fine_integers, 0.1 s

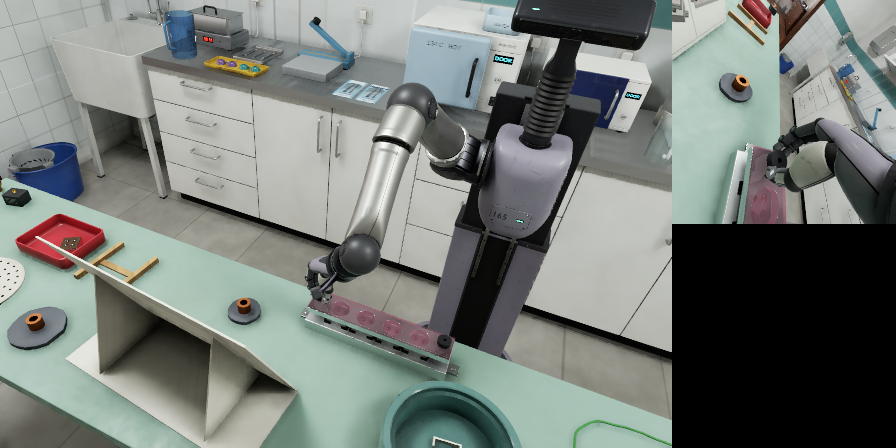R 473 -311 80, 1 0 -100, -53 -85 0, 19, tips 11 23 104, 20 53 104, 5 55 104, -9 37 47. Base. Camera 1069 -37 765, -73 -31 -61, -42 91 5
47253,-31127,7972,-30192,8656,-110,1876,1090,2279,10431,1977,5320,10437,458,5510,10444,-853,3660,4675,0,0,0

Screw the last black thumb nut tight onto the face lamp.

47258,-31095,7880,-25746,18025,-90,403,1415,3714,10043,1928,5030,10354,455,4903,10212,-852,3668,4677,-1,6,1
